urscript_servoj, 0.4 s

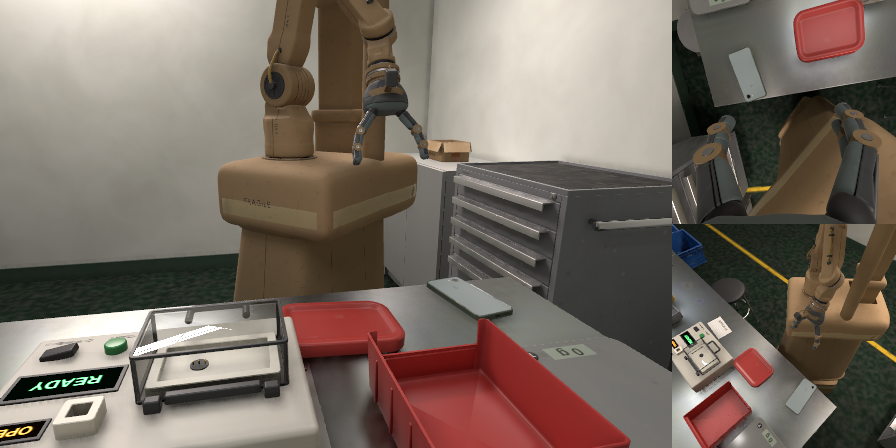R joints -90 4 134 -39 35 158, 117 271 236, 26 26 -93, 61 -79 -5, 102, tips 0 -59 122, 10 57 124, -10 57 124. Torso joints 467. Camera 784 589 308, -81 -52 -26, -54 84 0
servoj([-1.5662, 0.0647, 2.3385, -0.6874, 0.6049, 2.7661])
rq_move(10)
set_thumb([0.000, -0.059, 0.122])
set_index([0.010, 0.057, 0.124])
set_middle([-0.010, 0.057, 0.124])
set_torso([0.467])

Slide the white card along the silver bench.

servoj([-1.0399, 0.2475, 2.2880, -0.3100, 0.3588, 1.9631])
rq_move(31)
set_thumb([0.000, -0.051, 0.124])
set_index([0.010, 0.052, 0.125])
set_middle([-0.010, 0.052, 0.125])
